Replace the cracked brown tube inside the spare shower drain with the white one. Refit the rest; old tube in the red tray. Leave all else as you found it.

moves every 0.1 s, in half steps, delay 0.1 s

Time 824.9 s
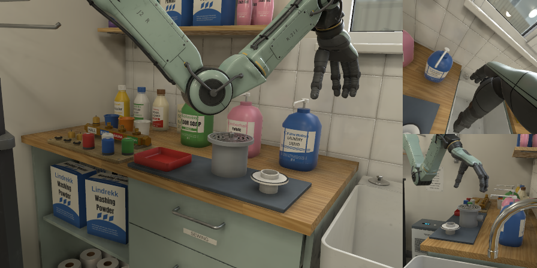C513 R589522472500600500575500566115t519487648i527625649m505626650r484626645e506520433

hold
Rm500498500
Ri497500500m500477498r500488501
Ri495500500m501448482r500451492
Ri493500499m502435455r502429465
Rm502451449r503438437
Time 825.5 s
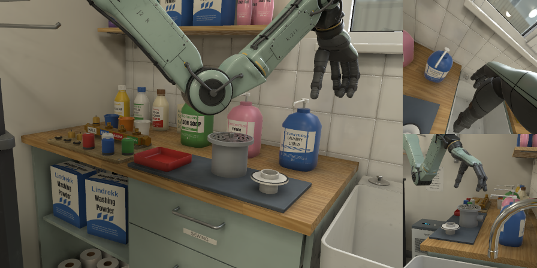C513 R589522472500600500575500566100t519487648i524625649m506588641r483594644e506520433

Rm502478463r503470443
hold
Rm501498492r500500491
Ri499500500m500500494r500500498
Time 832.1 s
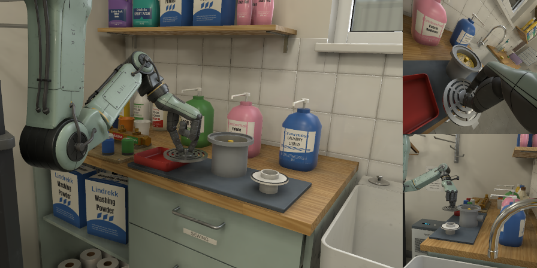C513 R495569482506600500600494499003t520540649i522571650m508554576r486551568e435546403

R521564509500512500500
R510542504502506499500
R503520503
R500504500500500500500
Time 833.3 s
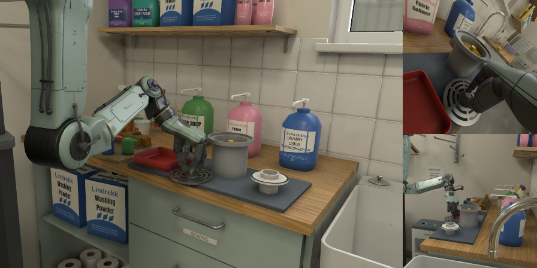C513 R499584484506600499599494488006t519539649i521573651m508554576r486551568e436546405

R500472500t500497500i499503500
R500448500500498500500t500493499i499507499m500499503r500499503
R503428501500490500500t500491500i498510499m500498505r500498507
R503418503500482500500m500499509r500497508
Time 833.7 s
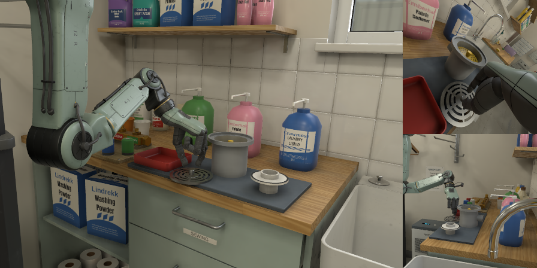C513 R499578484506600499599494489010t519536649i521575650m508554577r486551568e436546406

R505426502500474500500r500498508
R506442500500468500500i500501500m500501505
R510452503500466500500m500500503r500500503
R512458504500466500500m500500503r500500502
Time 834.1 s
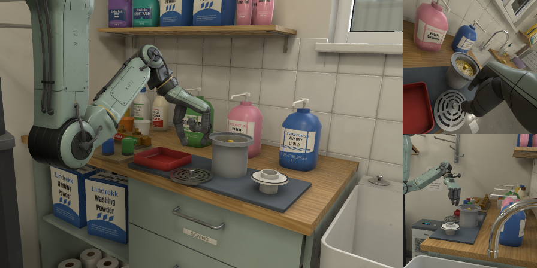C513 R500561485506600501599494511020t519529649i520584650m508553586r486548578e436546408

R518466508500464500500
R524474512500466500500m500500503
R532482515500466500500
R538490515500466500500
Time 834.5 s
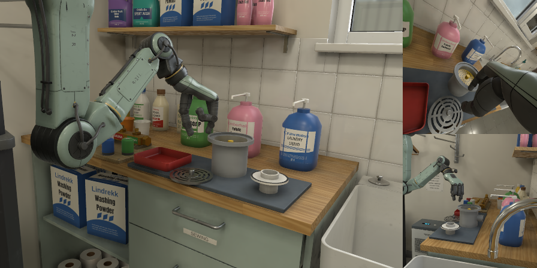C513 R505554487505600502593494537020t519529649i520584650m508552589r486548580e436546410

R545498516500466500500
R549502521502466499500
R550504523502466499500
R551504520499466498500
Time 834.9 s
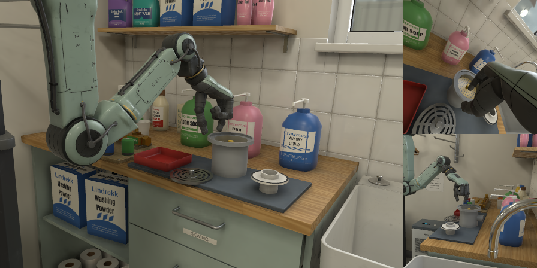C513 R515553491504600503580495560020t519529649i520584650m508552590r486548580e440547417

R551502520499466498500
R549504521502466499500
R541508516502472499500
R532512511502480499500
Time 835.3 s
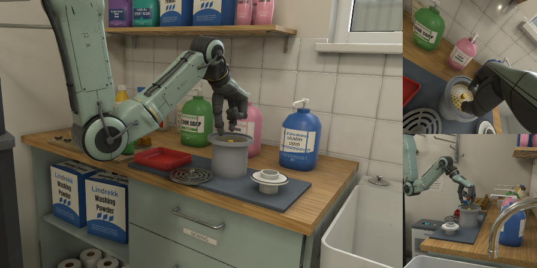C513 R526554496504600504561494579020t519529649i520584650m508552590r486548580e450546424

R516508507502488499500
hold
hold
R500500500
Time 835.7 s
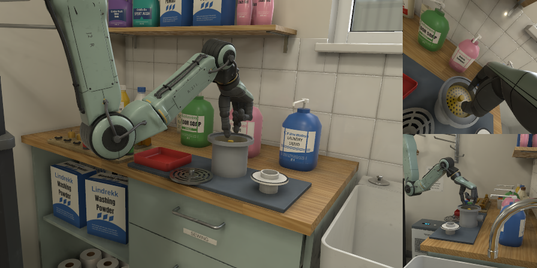C513 R529556497503600505555494583020t519529649i520584650m508552590r486548580e453545425

hold
R500500500
hold
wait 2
R499518503t500503500i500499500
